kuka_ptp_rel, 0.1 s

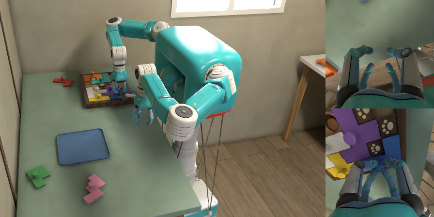R joints 51 71 -62 142 75 -86 -31, 280 -261 69, -1 1 -100, -38 93 1, 16, tips 0 -14 122, 15 0 122, 0 15 122, -14 0 122. L joints 76 53 -60 132 -86 97 17, 316 161 177, 1 0 -100, 22 -98 0, 45, tips 0 29 123, 29 0 123, 0 -29 123, -29 0 123. Torso joints 477. Base. Camera 767 1214 993, -38 -74 -55, -91 42 6

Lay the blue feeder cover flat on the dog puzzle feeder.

R: PTP_REL {A1 -0.30, A2 -0.26, A3 -0.30, A4 -0.13, A5 -0.60, A6 0.11, A7 0.04}
R: GRIP(0.7)
L: GRIP(44.4)
